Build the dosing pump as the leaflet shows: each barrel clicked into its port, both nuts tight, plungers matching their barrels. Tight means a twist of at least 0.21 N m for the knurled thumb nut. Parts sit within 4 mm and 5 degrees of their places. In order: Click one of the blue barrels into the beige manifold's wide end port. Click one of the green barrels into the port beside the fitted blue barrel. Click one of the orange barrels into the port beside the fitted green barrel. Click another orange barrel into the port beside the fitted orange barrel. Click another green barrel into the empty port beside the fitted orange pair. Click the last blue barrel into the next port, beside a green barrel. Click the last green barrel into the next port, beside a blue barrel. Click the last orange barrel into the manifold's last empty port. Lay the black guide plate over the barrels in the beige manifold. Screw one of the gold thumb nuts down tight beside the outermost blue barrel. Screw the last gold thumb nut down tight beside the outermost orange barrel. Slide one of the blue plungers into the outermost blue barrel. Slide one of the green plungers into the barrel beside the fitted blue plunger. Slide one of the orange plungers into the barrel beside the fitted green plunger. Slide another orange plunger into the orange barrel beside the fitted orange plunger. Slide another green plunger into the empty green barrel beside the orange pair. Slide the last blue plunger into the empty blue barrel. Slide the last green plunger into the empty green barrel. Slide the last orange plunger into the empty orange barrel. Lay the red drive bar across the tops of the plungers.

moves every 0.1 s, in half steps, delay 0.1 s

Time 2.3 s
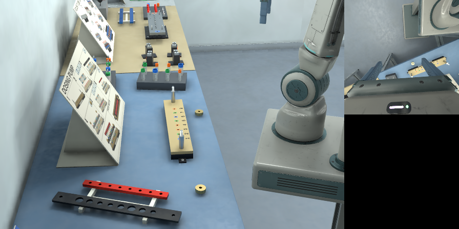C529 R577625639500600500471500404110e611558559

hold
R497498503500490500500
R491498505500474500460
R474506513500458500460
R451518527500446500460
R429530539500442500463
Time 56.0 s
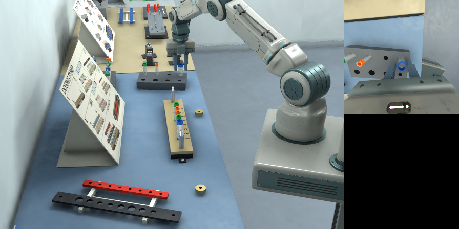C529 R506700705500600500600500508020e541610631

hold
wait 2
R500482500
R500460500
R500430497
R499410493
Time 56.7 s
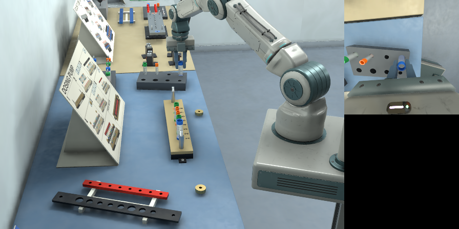C529 R506696705500600500600500508020e541608630

R498402474
R497414453
R495448425
R495484404500502500500e502432427
R495502392e502436424
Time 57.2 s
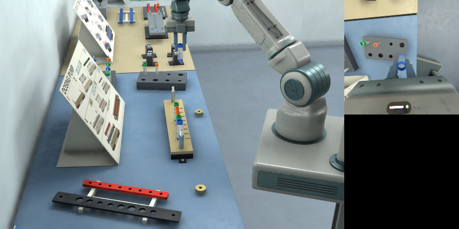C529 R506675695500600500600500508020e545593620

R494502391e507444428
R495502392e511450432
R494502394e515456434
R492502392e518460437
R492504392e519464441
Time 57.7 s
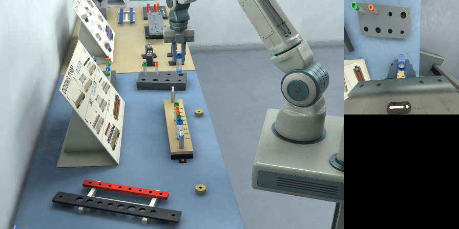C529 R504676666500600501600500507020e547578601

R492504392499500501500e520468443
R494506394
R494508394
R492510392
R492516395
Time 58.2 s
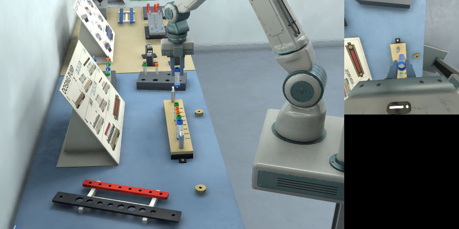C529 R502678637500600501600500507020e553569585

R495522404
R495526431
R497528459
R499522484
R500514497
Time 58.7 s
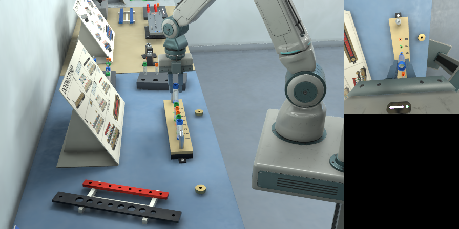C529 R500684616500600501600500507020e554567578

hold
hold
hold
hold
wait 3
R501512499
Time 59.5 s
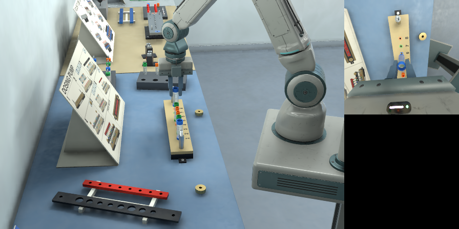C529 R500685616500600500600500507020e553568578

R500524497
R499532499
R500532500
R503528500
R503522500
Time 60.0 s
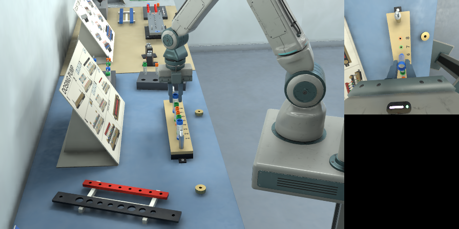C529 R500692615500600500600500507020e550570579

R500516500e486506497
R500514500
R500516500
R500518500
R500510500
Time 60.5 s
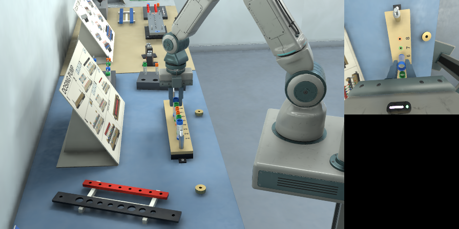C529 R500695615499600500600500507020e547571580

R500500500
hold
hold
R500498500500500500513
hold
hold
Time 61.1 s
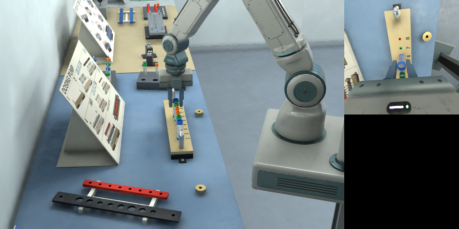C529 R500696615500600500600500507033e547571580

hold
R500496500
R500480500
R500460500
R499430501
R497406508500502500500
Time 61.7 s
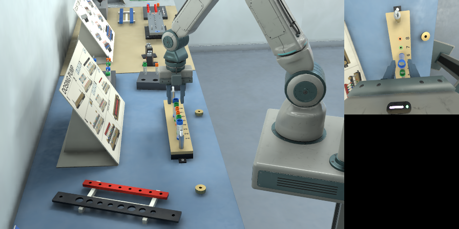C529 R500691615500600500600500507033e549570579

R492410524499510501500
R486430543496522504496
R475466567493536507500
R469496587491548508500
R466510601490554510500
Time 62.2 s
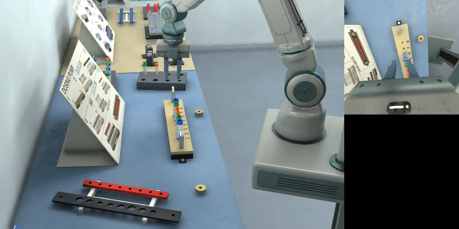C529 R497672624496600498600503492029e557566579

R464512605490554510500e447542552
R464512605491554511500e449546554
R461512605491554511500
R463510606491552511500
R463510606493548510500
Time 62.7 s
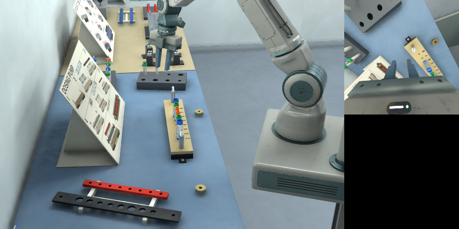C529 R487675652486599493582508444029e543577594

R463512606494542508500
R461514605494536508500
R463516606494536508500
R461516605493540510500
R461518605493548510500
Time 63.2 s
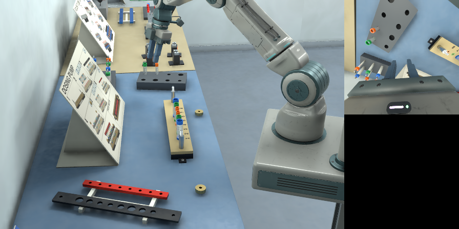C529 R478678681476597493554508416029e535595613

R461522602493554512500
R464526591491560514500
R471528574490560512500
R481530548493544510500
R489532524497524506500
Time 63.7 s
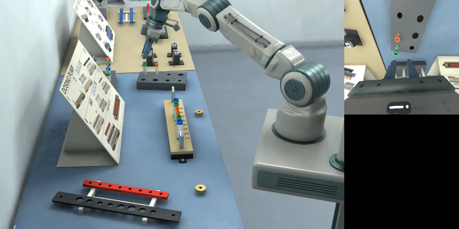C529 R469684706465594499506501400029e534620631

R494524508500512503500
R499516501
R500506500501500501500
hold
hold
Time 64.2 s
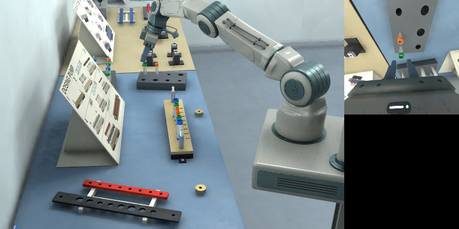C529 R468690709463593502494500400029e534624633

R500516500
R501534499
R503544500e490518498
R503542500
R500530500
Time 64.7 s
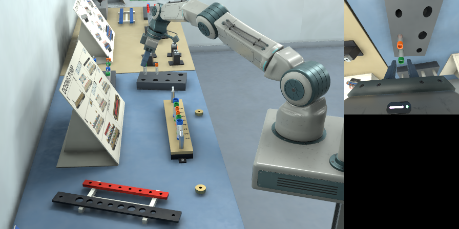C529 R468695709462593502494500400029e533626633

R499516499
hold
hold
R500500500500500500471
hold
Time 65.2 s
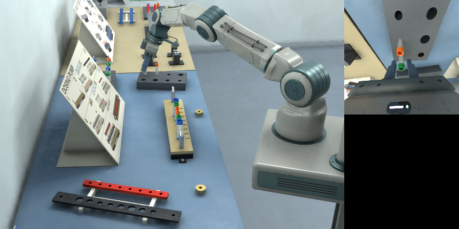C529 R468700709462593502494500400029e532628633

hold
hold
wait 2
R500482500
R500458500
R502426496
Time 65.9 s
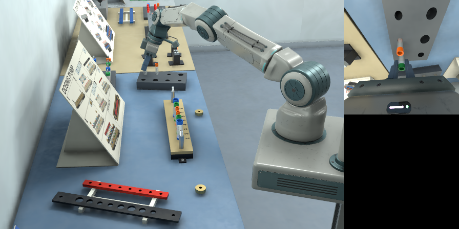C529 R468699709462593502494500400016e532628633

R505410490500498500500
R509416469500484500500
R519442447499468499500
R528472422499454499500
R536492404499446499500
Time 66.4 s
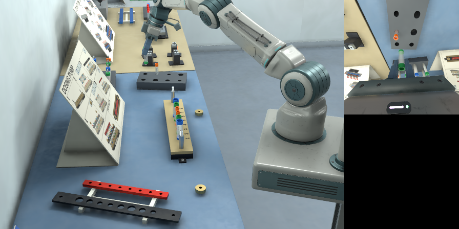C529 R470679703462593498506500400016e535613628

R539502392499442499500e512426451
R539504389499440499500
R540504391500438497500
R542502390500440497500
R542504392497448497500
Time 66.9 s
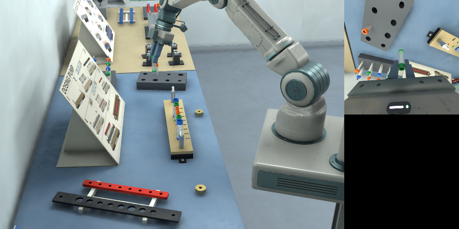C529 R479679675469593480556501417016e539594615

R540504394497456497500
R540504394499460499500
R540504394499458499500e520456451
R539506392499454499500e517464454
R539508395499448499500e518468458
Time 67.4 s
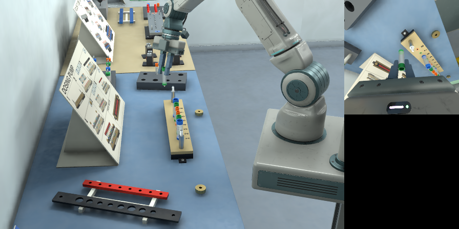C529 R490680645481593468586500448016e545580603

R538510406500442497500
R534512422500438497500
R523514448499446499500
R512514472499458499500
R506514489500478500500
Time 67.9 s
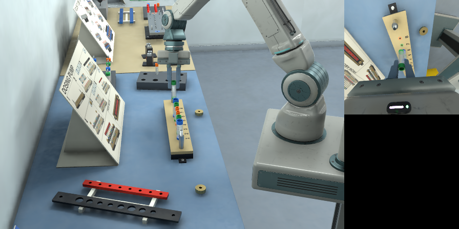C529 R499683623499593463600500497016e548575595

R502510496
R501506499500500500500
hold
R499500501
hold
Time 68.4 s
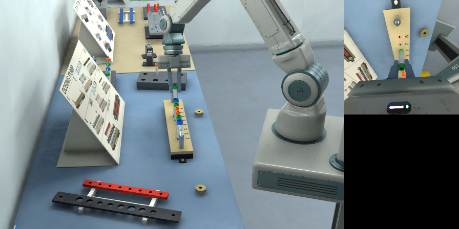C529 R500685621503593463600499507016e547576596

hold
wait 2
R500512500
R500524500
R500532500
R500532500
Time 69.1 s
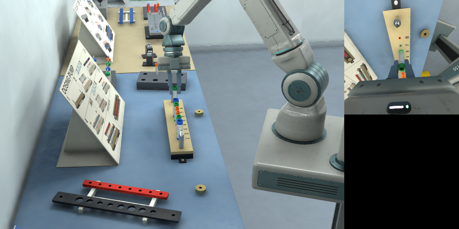C529 R500688621503593463600499507016e546577596

R500526500501500501500
R500522500
R500518500
R501516501
R500518500
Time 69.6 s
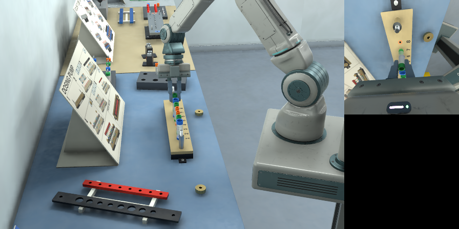C529 R500694621502593464600500507016e544579599

R500518500
R500510500
R500500500
hold
hold
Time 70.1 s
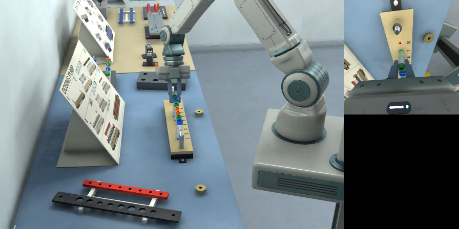C529 R500695621503593463600500507016e543580599

R501500501500500500513
hold
hold
hold
R500490500
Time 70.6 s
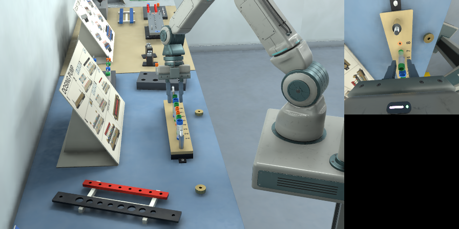C529 R500695621503593464600500507029e543580599

R499474499e506488486
R500448500e518478478
R499420501e532470476
R495408515500504500500e535472481
R492414535500512500500e524482491
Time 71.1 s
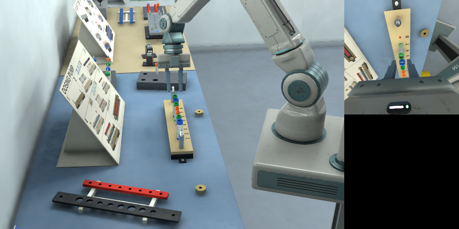C529 R500682622502593464600500507029e547575595

R487444559501524499496
R480482584503534497500
R477510601506540497500
R475518605506542497500
R477516604506542497500
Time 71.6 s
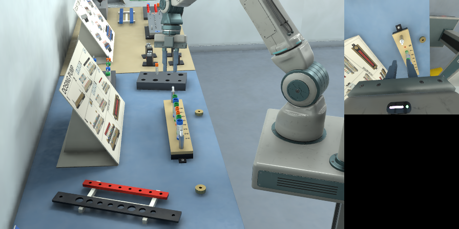C529 R495674642495594467598498479025e548577599

R475518605506542497500
R475518605507542496500
R475518605509542497500
R475516605507542499500e473562547
R475516605507542499500
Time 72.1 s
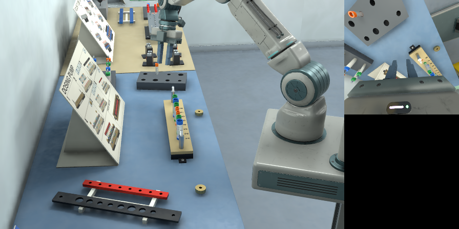C529 R489678670487596476582497443025e541590613

R475518605506542497500
R477518607506542497500
R477520601507538499500
R477520590507534499500
R481522576506530500500
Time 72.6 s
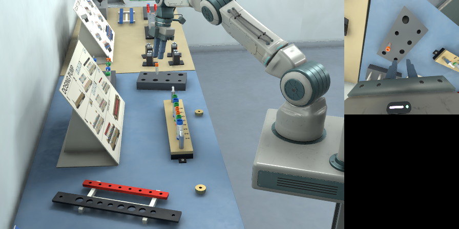C529 R483683698482597486556499417025e536612629

R487530548503520500500
R494534522
R497524506501502501500
R499514501
hold
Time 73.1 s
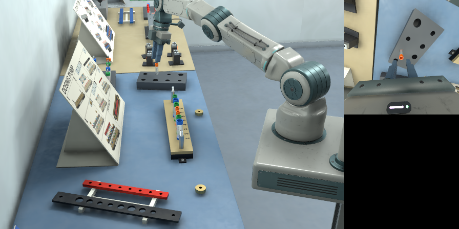C529 R481689707481598490545500411025e538630638

R500502500
hold
hold
R500486500
R500478500
R499490501
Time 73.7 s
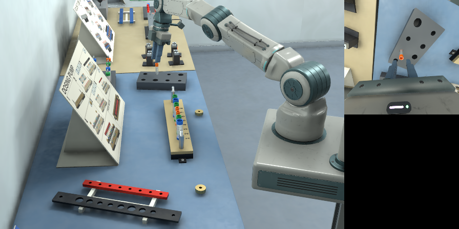C529 R481689707481598491545500411025e538629638

R499510501
R499516501
R499510499
hold
R500500500
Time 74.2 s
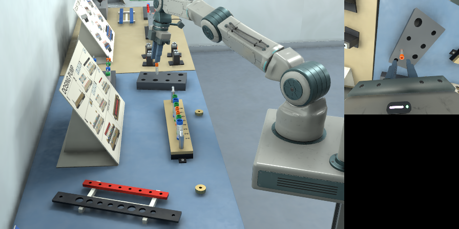C529 R481689708481598491545500411025e538631638

hold
hold
hold
R503516500
R506534500
R504544502
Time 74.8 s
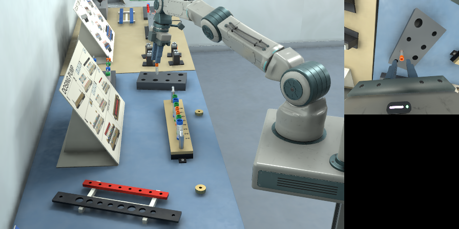C529 R481692708481598491545500411025e538630638

R501542501
R500530500
R500516500
hold
hold
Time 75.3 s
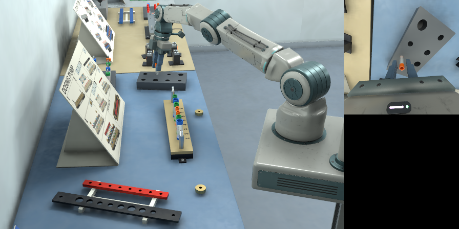C529 R481700708481598491545500411025e537633638

R500500500500500500475
hold
hold
hold
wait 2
R500482500
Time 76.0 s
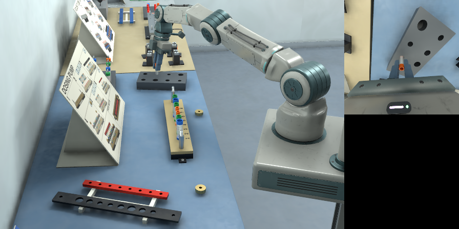C529 R481700708481598491545500411012e537633638

R499460499
R500426494
R503408489500498500500
R510412464500486497500
R516432435500472497500e489394439
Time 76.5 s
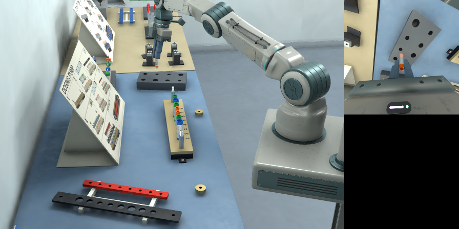C529 R482684706481598491547500412012e538626637

R521454409500460500500e490382422
R527476398499454499500
R529486393499452499500
R526488390499454499500
R528488389499456499500
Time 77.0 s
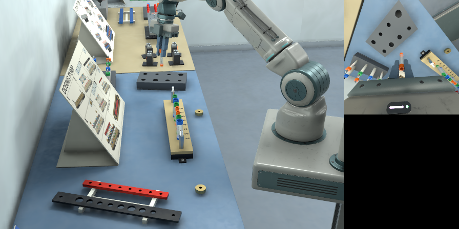C529 R487675680486598484577501436012e538598618

R526490390500458497500
R525492392500460497500
R525494392499460499500e525446439
R526500393499456499500
R525510395499452499500
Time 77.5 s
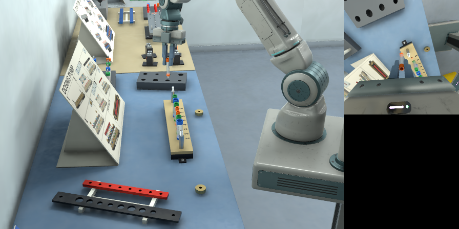C529 R494673650494598481596500471012e544579600

R523526405499450499500
R520538419499452499500
R513544449499470499500
R506542475500490500500
R502530493
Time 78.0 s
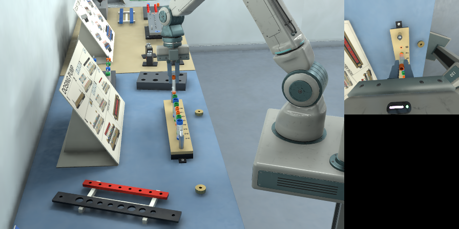C529 R499682630502598480600499507012e548573591

R501516499500500500500
hold
R500502500
hold
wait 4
R501512501
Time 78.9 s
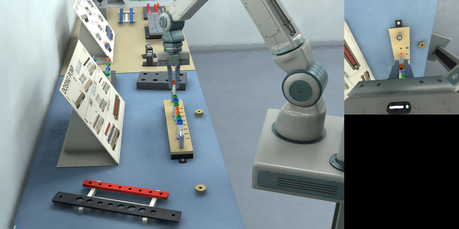C529 R499685629502598480600499507012e547574592

R501526501
R499532501
R499532501501500501500
R500528500
R500522500
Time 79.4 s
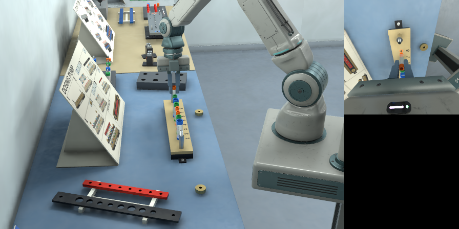C529 R499691630502598480600500507012e545577594

R500516500e489508500
R500516500
R500516500
R500518500
R500510500
